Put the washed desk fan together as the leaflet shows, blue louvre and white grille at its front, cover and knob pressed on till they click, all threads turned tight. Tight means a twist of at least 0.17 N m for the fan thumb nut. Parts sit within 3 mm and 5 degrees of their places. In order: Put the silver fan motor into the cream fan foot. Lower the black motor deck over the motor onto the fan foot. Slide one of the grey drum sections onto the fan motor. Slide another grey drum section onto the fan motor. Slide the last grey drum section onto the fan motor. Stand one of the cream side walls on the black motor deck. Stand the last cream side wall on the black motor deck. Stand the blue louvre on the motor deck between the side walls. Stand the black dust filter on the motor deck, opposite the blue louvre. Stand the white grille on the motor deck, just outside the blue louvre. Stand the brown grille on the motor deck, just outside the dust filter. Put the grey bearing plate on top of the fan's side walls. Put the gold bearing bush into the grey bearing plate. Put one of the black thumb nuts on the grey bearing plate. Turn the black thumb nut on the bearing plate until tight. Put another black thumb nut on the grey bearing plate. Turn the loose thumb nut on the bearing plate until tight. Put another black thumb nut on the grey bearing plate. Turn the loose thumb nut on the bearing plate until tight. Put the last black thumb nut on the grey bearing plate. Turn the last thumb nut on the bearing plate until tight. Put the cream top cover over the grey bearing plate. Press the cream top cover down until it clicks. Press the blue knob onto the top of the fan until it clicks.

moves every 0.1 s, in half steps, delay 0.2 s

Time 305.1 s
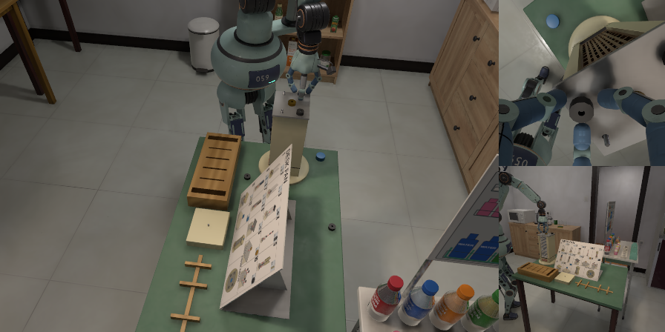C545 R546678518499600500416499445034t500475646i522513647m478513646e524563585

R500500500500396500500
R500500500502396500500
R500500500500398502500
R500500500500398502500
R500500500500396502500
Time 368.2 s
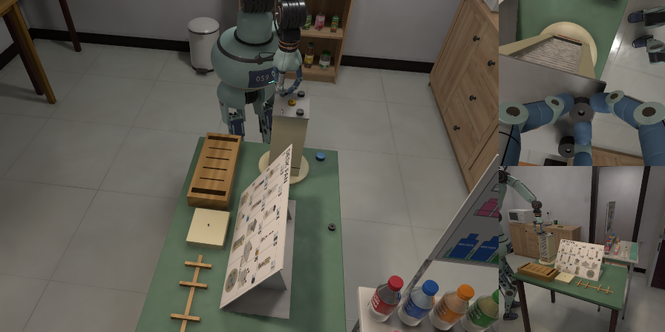C545 R532678520501600499554501584019t500483646i515509646m485510646e519560587

R500500500502608498500t500506497i491495495m510490494
R500500498502608498500t500507497i490494495m511490494
R498498498500610498500t500508496i489494494m512489493
R498498500500608498500
R498498500502610498500i488494494m511489493
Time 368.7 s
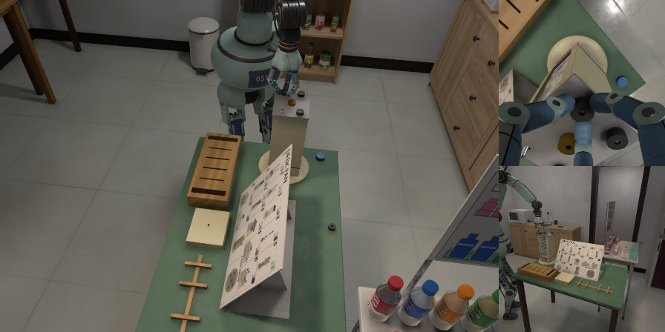C545 R532678520501600499600500506018t500484646i515509646m486510646e519560588

R498498500502608498500
R498498500502608498500
R498498500500610498500
R498498500500608498500
R498498500502608498500i488495494m510489493
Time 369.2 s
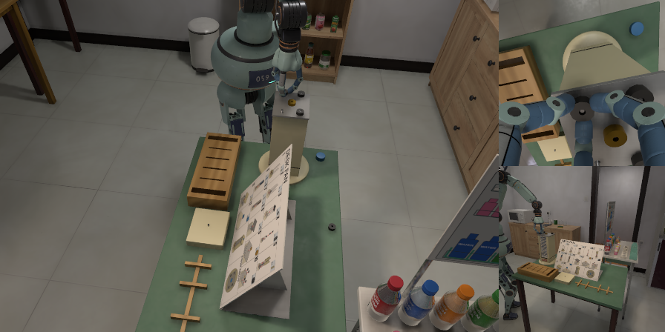C545 R532678520500600499557499418018t500484646i515508646m486510646e519560588

R498498500502610498500
R500498500502610498500
R500498502500610498500
R498498502500608498500
R500498502502608498500
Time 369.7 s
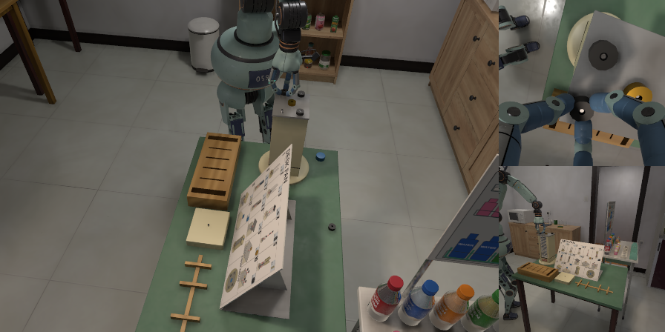C545 R532678520500600499449500414018t500483646i515508646m486510646e519560587

R500498502502608498500i488496495m509489494
R500498502500610498500
R500498502500610498500
R500498500502608498500
R500498500502610498500
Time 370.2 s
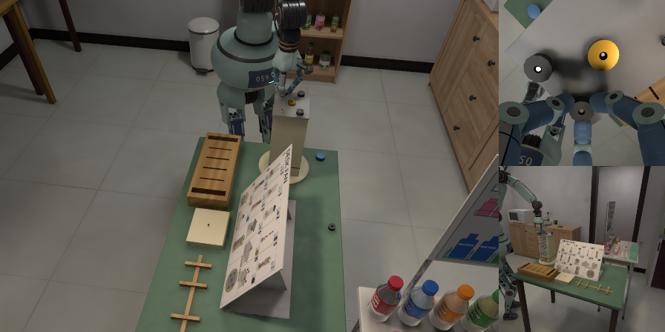C545 R532678520501600499400501499018t500483646i515509646m486509646e519560588

R500498502500610498500
R502498502500608498500
R502498500502600498500
R500498500502564500500
R502498500500522500500i490495495m511490493
